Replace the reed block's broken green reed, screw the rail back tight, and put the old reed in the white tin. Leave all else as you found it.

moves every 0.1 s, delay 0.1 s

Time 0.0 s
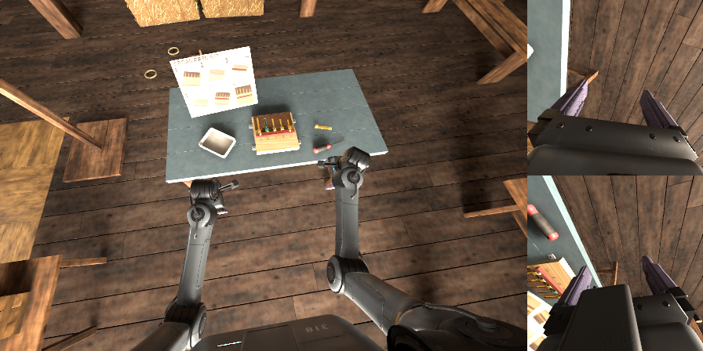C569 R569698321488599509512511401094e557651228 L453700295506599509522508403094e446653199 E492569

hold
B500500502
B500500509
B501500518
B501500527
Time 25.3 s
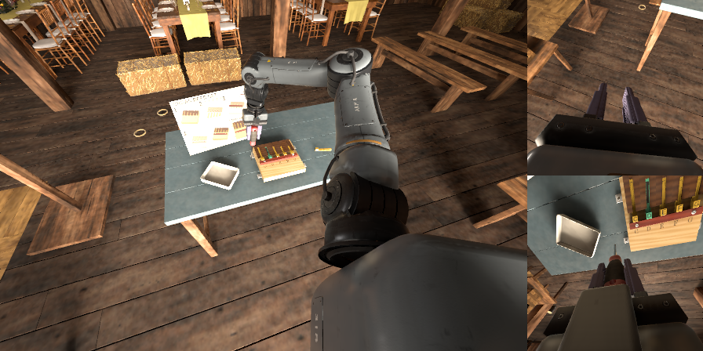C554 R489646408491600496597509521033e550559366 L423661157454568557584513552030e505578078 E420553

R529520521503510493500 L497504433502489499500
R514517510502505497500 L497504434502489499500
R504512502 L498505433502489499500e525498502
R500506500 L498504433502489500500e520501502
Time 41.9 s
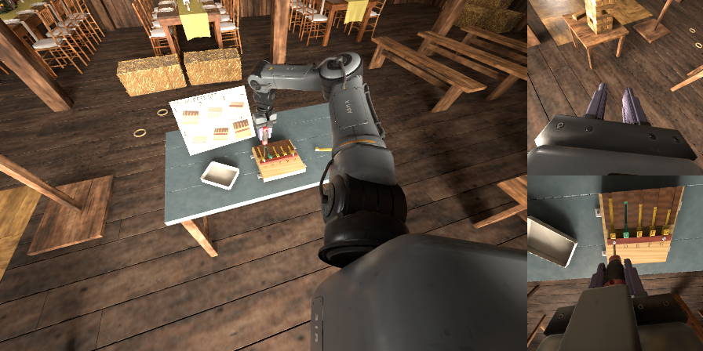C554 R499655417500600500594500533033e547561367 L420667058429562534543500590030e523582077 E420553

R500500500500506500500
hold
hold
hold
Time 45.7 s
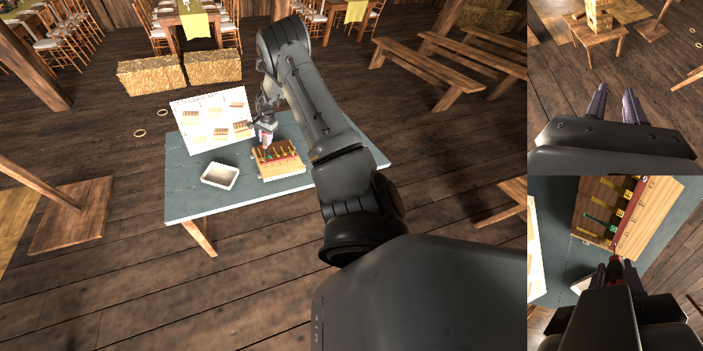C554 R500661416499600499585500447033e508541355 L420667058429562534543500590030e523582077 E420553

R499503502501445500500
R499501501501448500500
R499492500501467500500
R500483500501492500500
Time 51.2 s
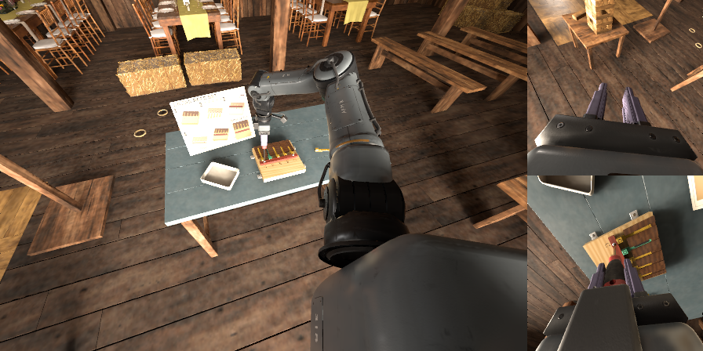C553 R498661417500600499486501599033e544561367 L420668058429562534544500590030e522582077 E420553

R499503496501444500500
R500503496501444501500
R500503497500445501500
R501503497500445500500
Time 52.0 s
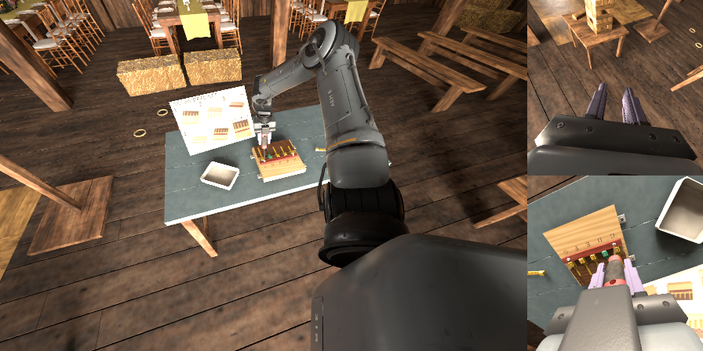C554 R499661415500600500403500475033e535546363 L420667058429562534543500590030e523582077 E420553

R502503498501444500500
R502503499501444500500
R502503500500444500500
R502503500500444500500
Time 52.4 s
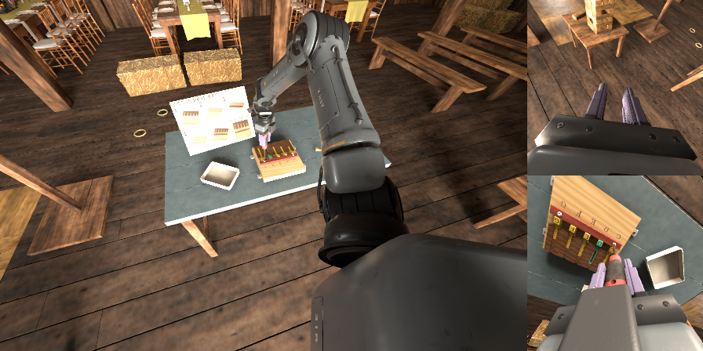C554 R500661415500600500455500411033e527540360 L420667058429562534543500590030e523582077 E420553

R502503500500444500500
R502503501500445500500
R502503501501445500500
R501503501501444500500
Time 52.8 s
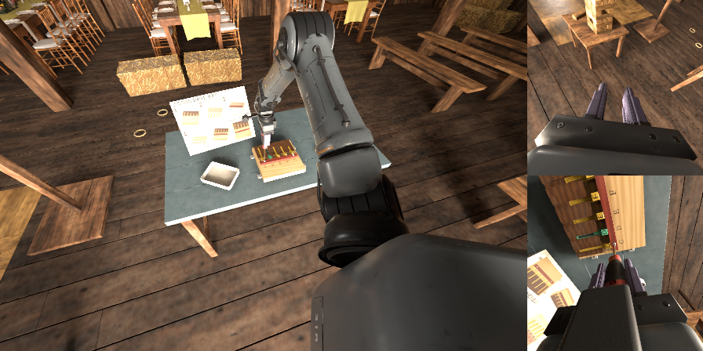C554 R500661416499600499537499407033e519539358 L420667058429562534543500590030e523582077 E420553

R501502502501444500500
R500502502501445500500
R499502502501445499500
R499502502501444499500
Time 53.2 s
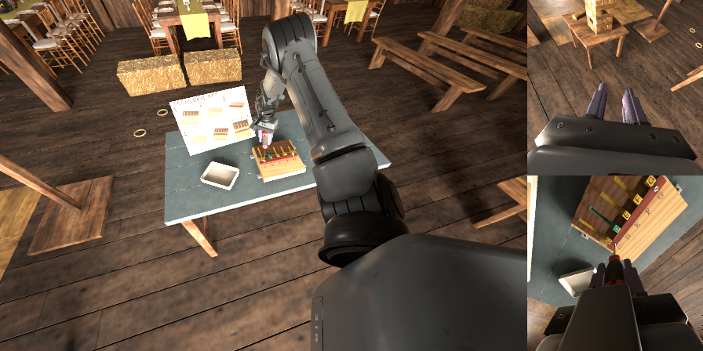C554 R500661417499600499594500466033e511540356 L420667058429562534543500590030e523582077 E420553

R499501502501448500500
R500492501501468500500e484502493
R500483500501492499500e492491492
R500482499500521499500e505484495
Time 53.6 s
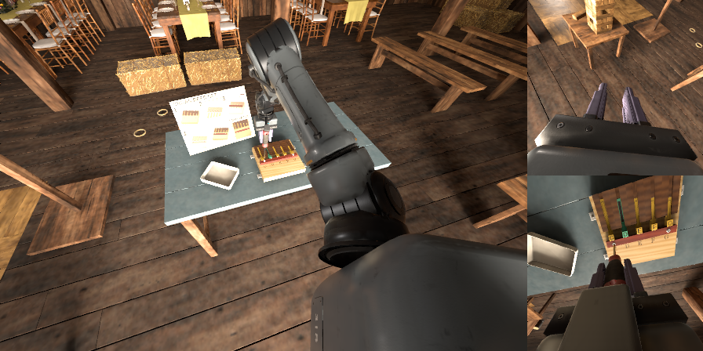C554 R500659417500600500597500524033e503543354 L420667058429562534543500590030e523582078 E420553

R501487499500545500500
R502494499500554500500
R502498498500555500500
R501500498500556500500
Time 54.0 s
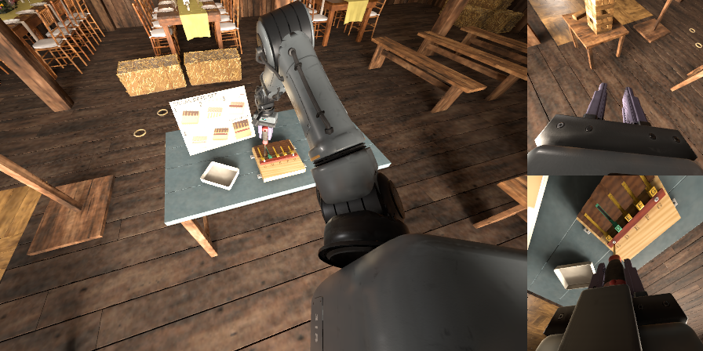C554 R501654417500600500591500459033e508536353 L420667058429562534543500590030e523582077 E420553

R500500497500556500500
R499500497500555500500
R499500498500555500500
R499500498500556500500
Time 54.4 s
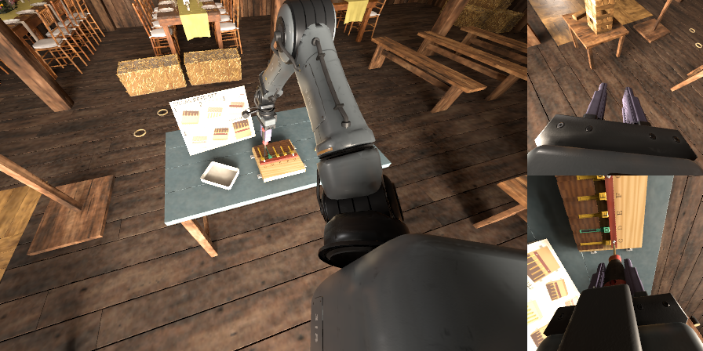C554 R500654415500600500529500404033e517534355 L420667058429562534543500590030e523582077 E420553

R498500498500556500500
R498500499500555499500
R497499499499555499500
R497499499500555500500
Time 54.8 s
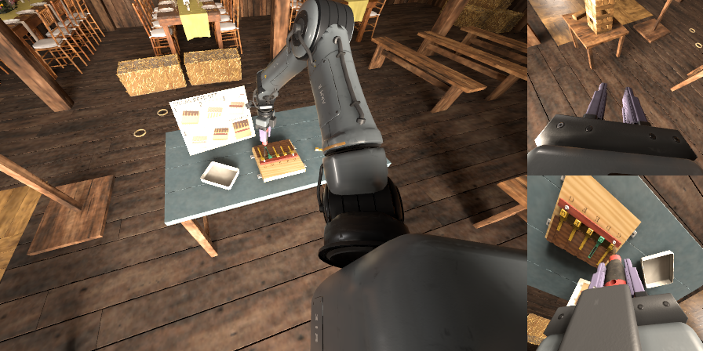C554 R500654415500600500447500415033e526535358 L420667058429562534543500590030e523582077 E420553

R498500500500554500500
R498500501500545500500
R498500501500533500500
R499500500500518500500
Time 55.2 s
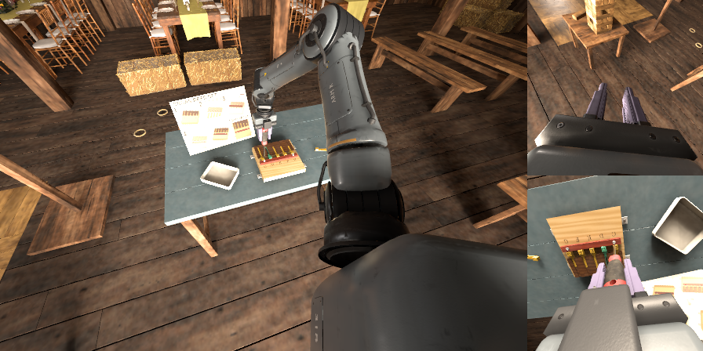C554 R499654415500600500404500473033e533539360 L420667058429562534543500590030e523582077 E420553

hold
hold
hold
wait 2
R500510502e495505502
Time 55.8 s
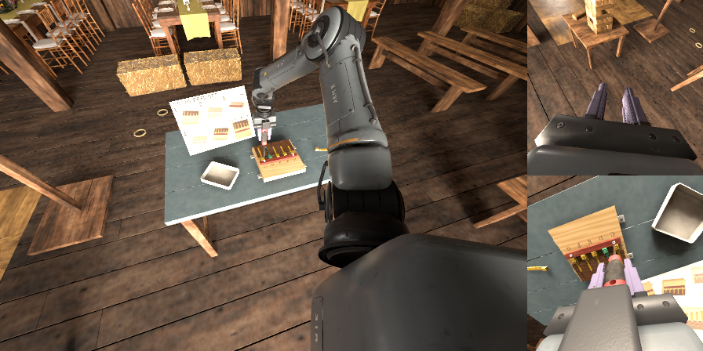C554 R499654415500600500402500483033e535540361 L420667058429562534543500590030e523582077 E420553

R501520503500499500500
R501519501500498500500
R500512500500494500500
R500505500500479500500
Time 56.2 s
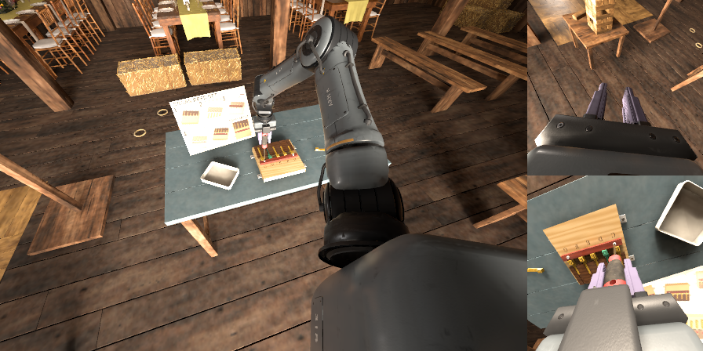C554 R499661415500600500402500480033e533544362 L420667058429562534543500590030e523582077 E420553

R501503499500463500500
R502503498501455501500
R502503498501453500500
R502503499500453500500
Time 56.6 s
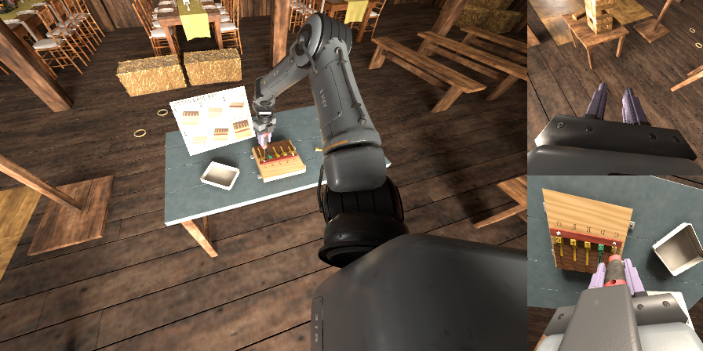C554 R499661415500600500427500431033e529542361 L420667058429562534543500590030e523582077 E420553

R502503500500453500500
R502503499500454500500
R502503499501455500500
R502503499500462500500
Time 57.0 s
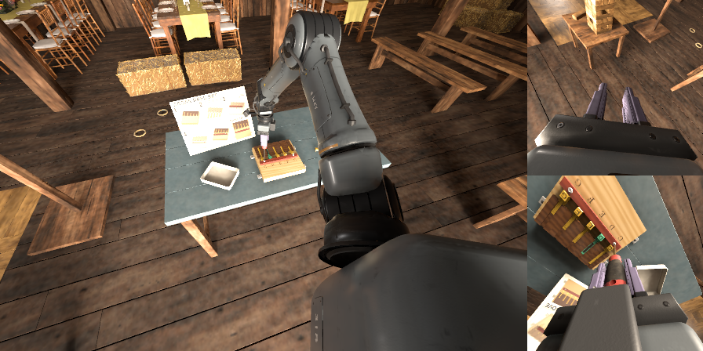C554 R500661415500600500489500401033e522539359 L420667058429562534543500590030e523582077 E420553

R501503500500472500500
R501503499500485500500
R501503499
R501503499500499500500
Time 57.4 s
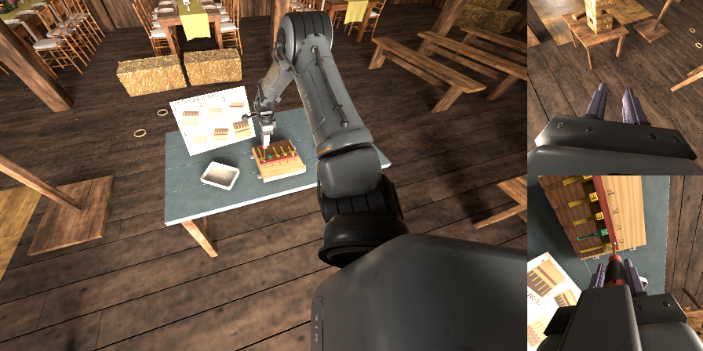C554 R500661416500600500523500403033e518539358 L420667058429562534543500590030e523582077 E420553

hold
R501503499500496500500
R501503499501478500500
R501504500501459500500
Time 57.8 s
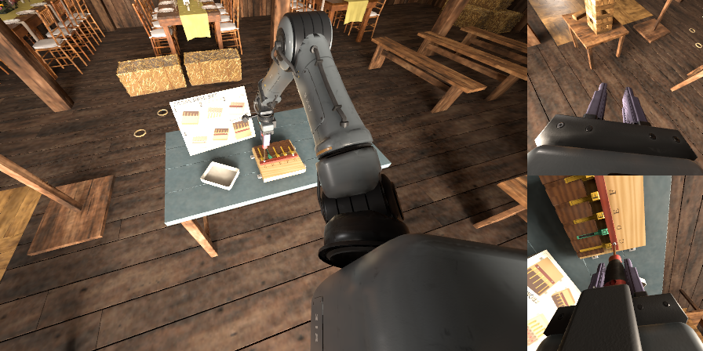C554 R500661416500600500531500405033e518539358 L420667058429562534543500590030e523582077 E420553

R501504501500450500500
R501504501500448500500e477508495
R501504500501448500500
R501504500501448500500
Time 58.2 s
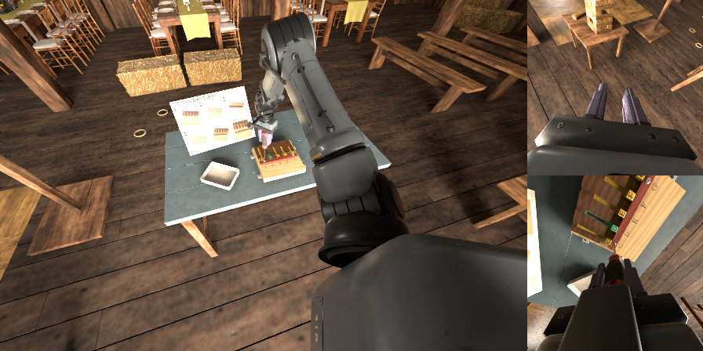C553 R500661416499600499587500451033e510540356 L420667058429562534543500590030e523582077 E420553

R500503500501447499500
R500502500501451499500
R500493500501470500500
R501484500500493500500
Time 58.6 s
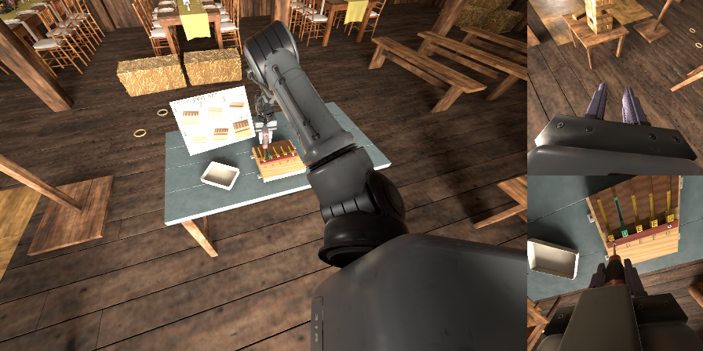C554 R500661417500600500598500521033e502544354 L420667058429562534543500590030e523582077 E420553

R501482500500522500500
R501487500500546500500
R501494498500555499500
R500498498500557499500
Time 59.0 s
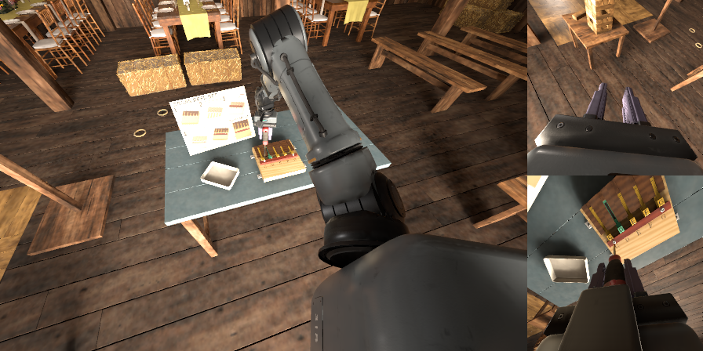C554 R500654416500600500598500479033e505538353 L420667058429562534544500590030e523582077 E420553

R500499498500557500500
R500500499500557500500
R499500499500557500500
R499499499500556500500
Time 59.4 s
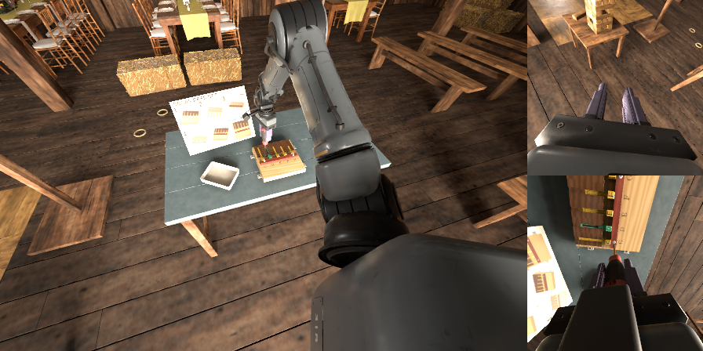C554 R500654416500600500546500411033e514534354 L420667058429562534543500590030e523582077 E420553

R499500499500556500500
R499500499500557500500
R498500499500557500500
R498500500500557500500
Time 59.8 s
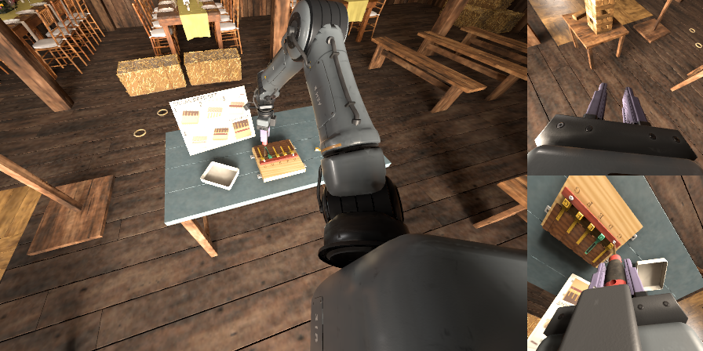C554 R500654415500600500461500408033e523535357 L420667058429562534543500590030e523582077 E420553

R498500501500557499500e515507505
R498499501500557499500
R498500500500557500500
R499500501500556500500
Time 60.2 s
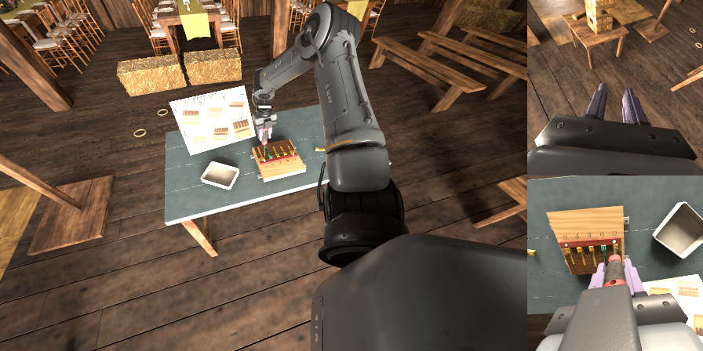C554 R499654415500600500404500471033e531538360 L420667058429562534543500590030e523582077 E420553

R499500501500556500500
R499500502500557499500
R500500502500557499500e509515506
R500500502500557500500
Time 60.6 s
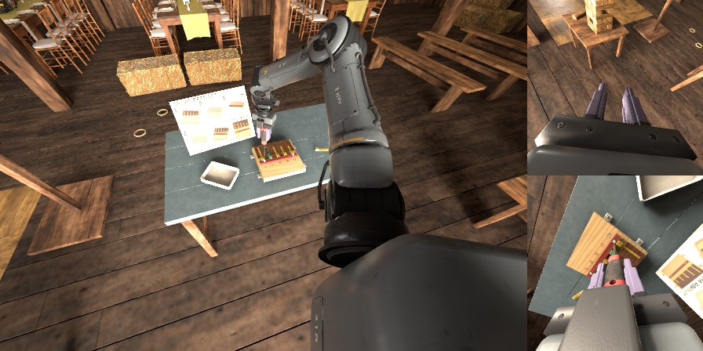C554 R499654416500600500416500554033e538544363 L420667058429562534543500590030e523582077 E420553

R500500502500557500500
R501500501500557500500
R501499501500557500500
R501500501500557500500e507514503
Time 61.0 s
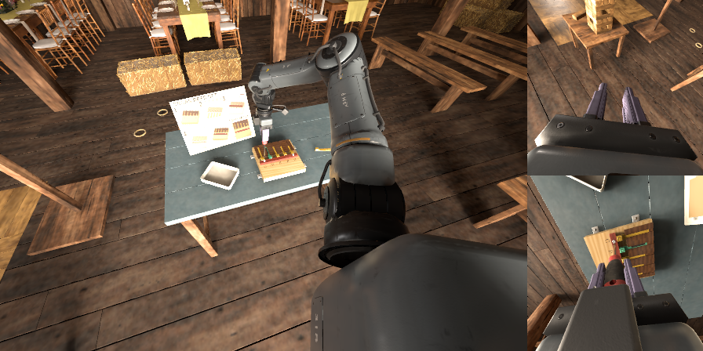C554 R499654417500600500488500599033e544552365 L420667058429562534543500590030e523582077 E420553

R501500500500557500500
R501500500499557500500
R501500500499557500500
R502500500500555500500
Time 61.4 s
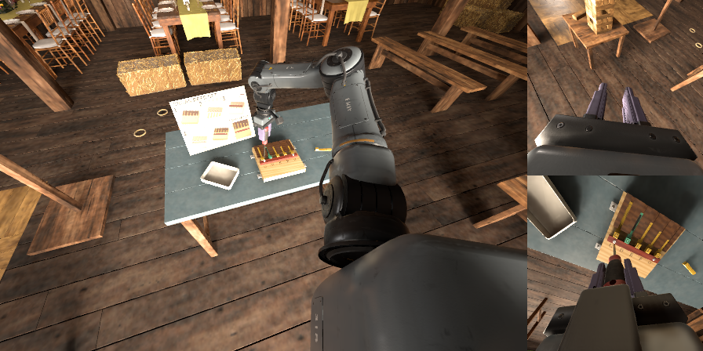C554 R499654417500600500569500572033e547558366 L420667058429562534543500590030e523582077 E420553

R501500500500545500500
R501500499500533500500
R501500499500519500500
hold
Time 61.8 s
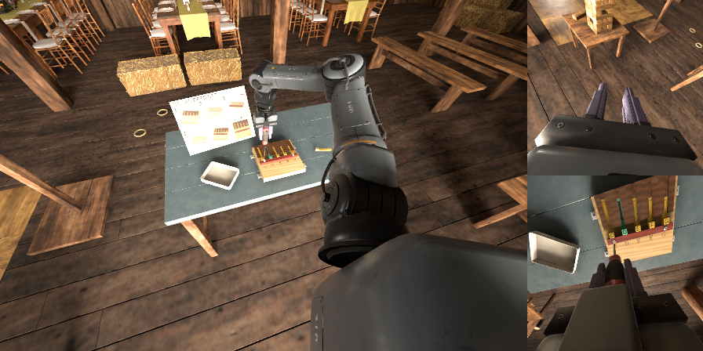C554 R500654416500600500598500519033e549562367 L420667058429562534543500590030e523582077 E420553

hold
hold
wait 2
R499510501
R499520501500499499500
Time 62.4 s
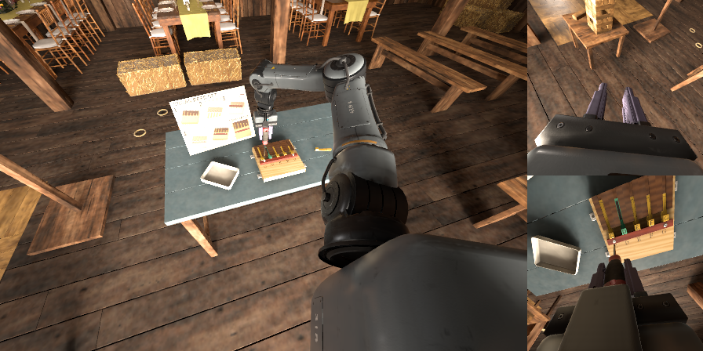C554 R500654416500600500598500517033e549562366 L420667058429562534543500590030e523582077 E420553

R500519499500498499500
R500512500500494500500
R500505501500475500500
R499504500500456500500
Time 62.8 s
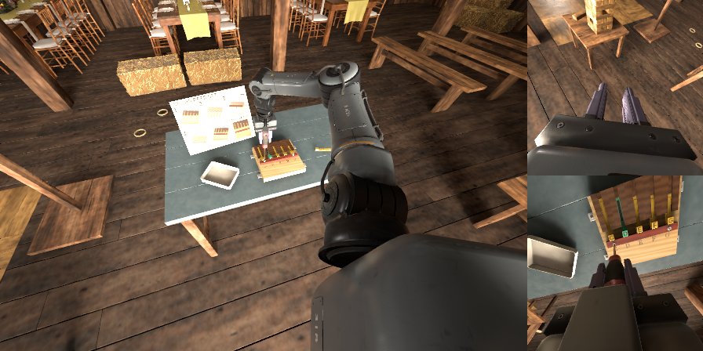C554 R500661417500600500598500522033e548567367 L420667058429562534543500590030e523582077 E420553

R499504499500448500500e496494500
R499504499500446500500e497490499
R499504499500445500500e497490499
R499504498500445500500e496490499
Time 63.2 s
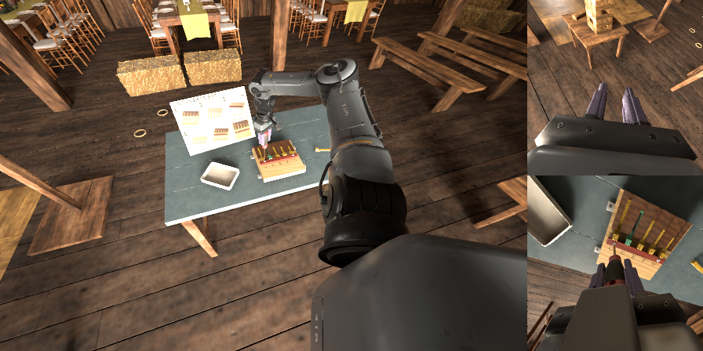C553 R499661417500600500558500581033e546564367 L420667058429562534544500590030e523582077 E420553

R499504498501445500500
R500503498500446500500
R500503498500446500500
R500503497500445500500
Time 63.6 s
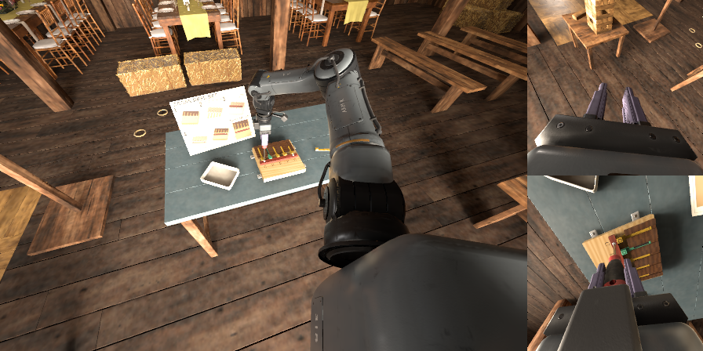C554 R499661417500600500479500598033e544559366 L420667058429562534543500590030e523582077 E420553

R501503497500445500500
R501503497500446500500
R501503498500446500500
R501503498500445500500
